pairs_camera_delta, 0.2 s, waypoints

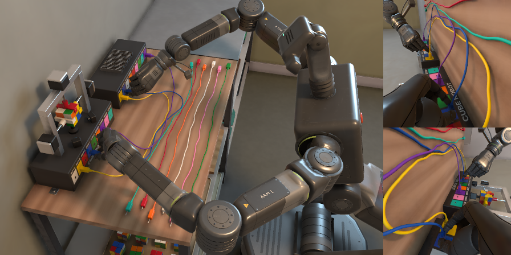R -212 -133 1389, -77 32 55, -21 69 -69, 3, tips 16 34 124, 16 59 125, 7 45 63, -10 43 56, -22 42 51. L -281 77 1181, -75 31 59, -28 65 -70, 3, tips 16 -35 124, 16 -60 125, 7 -45 63, -10 -42 56, -22 -42 51. Base. Camera 930, 0 -71 -70

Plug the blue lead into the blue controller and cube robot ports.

R: position x=-7 y=-2 z=+5 rotation rx=-3.2 ry=-0.1 rz=+1.2 grip=-3 thumb thumb_x=+3 thumb_y=+34 thumb_z=-17 index index_x=+6 index_y=-34 index_z=-19 middle middle_x=+0 middle_y=+0 middle_z=+0 ring ring_x=+0 ring_y=+0 ring_z=+0 little little_x=+0 little_y=+0 little_z=+0 | L: position x=-8 y=+1 z=+0 rotation rx=+3.3 ry=+0.2 rz=-1.3 grip=-3 thumb thumb_x=+3 thumb_y=-32 thumb_z=-16 index index_x=+7 index_y=+34 index_z=-18 middle middle_x=+0 middle_y=+0 middle_z=+0 ring ring_x=+0 ring_y=-1 ring_z=+0 little little_x=+0 little_y=+0 little_z=-1 | base forward=+0 left=+0 turn_left=+0.0
